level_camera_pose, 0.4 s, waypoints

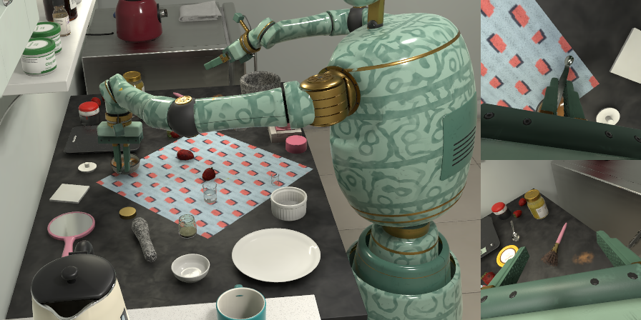R -100 853 2150, -76 52 40, 46 -2 89, 110. L -347 969 1687, -1 99 -15, -100 0 8, 11. Base. Camera 1016, -2 49 87, 100 3 0
R475713788424552540546498589110 L413742672499599485400500508011 B500500500

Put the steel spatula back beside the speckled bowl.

L413743672499599485400500508007
